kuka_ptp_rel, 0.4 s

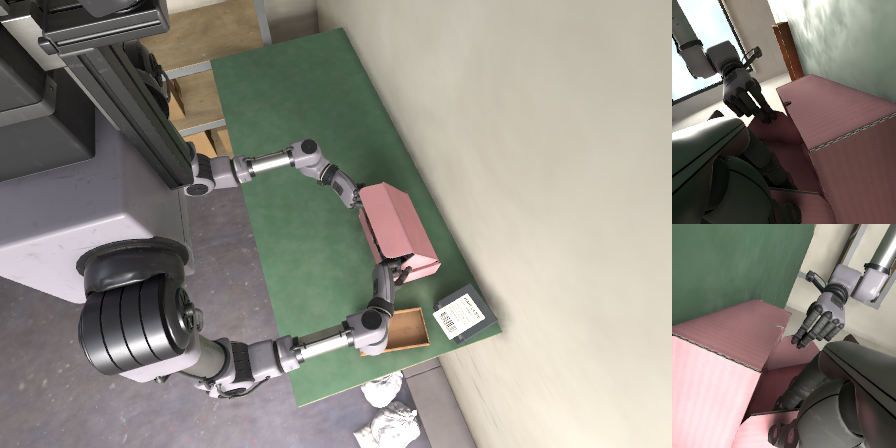R joints -5 4 94 83 -52 -161, 503 -113 121, 93 25 -26, -24 97 7, 0, tips 15 40 124, 21 53 126, 5 54 125, -12 43 56, -28 40 50. L joints -6 4 95 83 -51 -161, 500 116 121, 94 -23 -25, 22 97 -7, 2, tips 15 -36 124, 21 -53 126, 5 -53 126, -12 -43 55, -28 -40 51. Torso joints 634. Base. Camera 255 -382 1057, 10 43 -90, 96 -29 -3

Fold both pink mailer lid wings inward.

L: PTP_REL {A1 -2.96, A2 0.90, A3 3.67, A4 0.21, A5 0.21, A6 1.33}
L: GRIP(23.3)
L: SET_thumb({thumb_x -0.2, thumb_y 11.7, thumb_z 0.0})
L: SET_index({index_x 1.3, index_y -16.2, index_z 0.1})
L: SET_middle({middle_x 0.0, middle_y -12.3, middle_z -0.3})
L: SET_ring({ring_x -0.1, ring_y 1.1, ring_z 5.1})
L: SET_little({little_x 0.2, little_y 1.7, little_z 4.4})
